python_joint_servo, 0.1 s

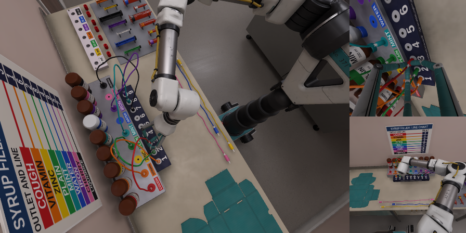R joints 95 42 -105 101 -117 59 120, 644 -112 81, 52 8 -85, -55 79 -26, 7, tips 0 -7 198, 14 7 199, -5 2 199. Torso joints 393. Base. Camera 624 -16 784, -18 -20 -96, -88 48 7
arm.servo_j([1.665, 0.729, -1.831, 1.756, -2.047, 1.029, 2.102])
arm.gripper.move(0.007)
arm.move_thumb(0.000, -0.007, 0.198)
arm.move_index(0.014, 0.007, 0.199)
arm.move_middle(-0.005, 0.002, 0.199)
torso.move(0.393)
base.move(0.000, 0.000, 0.000)

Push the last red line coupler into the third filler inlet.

arm.servo_j([1.660, 0.728, -1.833, 1.758, -2.055, 1.027, 2.109])
arm.gripper.move(0.022)
arm.move_thumb(0.000, 0.013, 0.190)
arm.move_index(-0.014, -0.008, 0.186)
arm.move_middle(0.021, -0.012, 0.185)
